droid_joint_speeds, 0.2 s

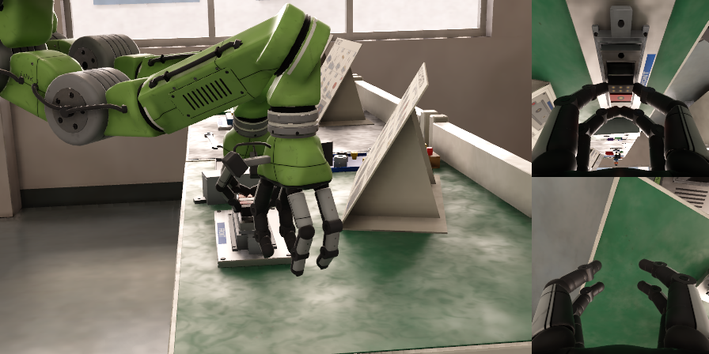R joints 49 -35 92 55 121 147 -25, 316 -471 109, 0 1 -100, -11 99 1, 52, tips 18 -34 147, 18 34 146, -18 34 147, -18 -33 146. L joints -56 11 67 18 37 -145 89, 396 -125 81, 12 41 -90, -94 33 2, 30, tips 19 23 146, 18 -23 146, -18 -6 142, -18 6 142. Torso joints 693. Base. Camera -33 -1210 412, 38 89 -24, 92 -40 -3

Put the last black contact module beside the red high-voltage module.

[0.00, 0.00, 0.00, 0.00, 0.00, 0.00, 0.00, 0.59, 0.000, 0.000, 0.000, 0.000, 0.000, 0.000, 0.000, 0.000, 0.000, 0.000, 0.000, 0.000, 0.00, 0.01, 0.01, -0.03, 0.00, 0.00, 0.08, 0.75, 0.000, 0.016, 0.003, 0.000, -0.016, 0.003, 0.000, -0.013, 0.005, 0.000, 0.013, 0.005, 0.000, 0.000, 0.000, 0.00]
